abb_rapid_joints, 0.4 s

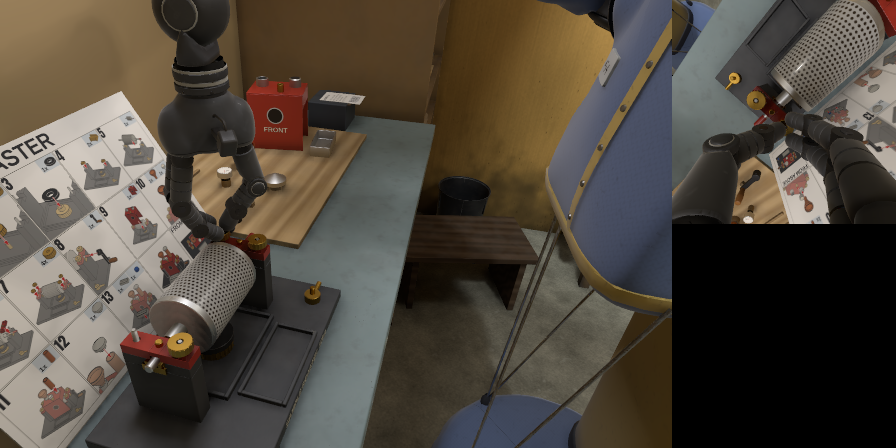R joints 108 4 -100 100 -79 16 150, 656 182 952, 0 -1 -100, 81 59 0, 0, tips 0 -9 174, 15 10 177, -15 13 177. Torso joints 606. Camera 420 673 1293, 13 -83 -55, -98 -18 3
MoveAbsJ [108.1,4.0,-100.0,99.8,-78.9,16.2,149.5], vmax, fine, tool0;
g_MoveTo 0.0;
Set_thumb [0.0,-9.2,173.5];
Set_index [15.2,10.5,176.9];
Set_middle [-15.2,12.9,177.0];
Set_torso [606.3];

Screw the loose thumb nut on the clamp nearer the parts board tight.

MoveAbsJ [107.6,4.1,-99.4,100.0,-79.2,15.4,154.9], vmax, fine, tool0;
Set_thumb [0.0,14.9,159.5];
Set_index [15.2,-10.3,165.8];
Set_middle [-15.2,-8.9,166.0];
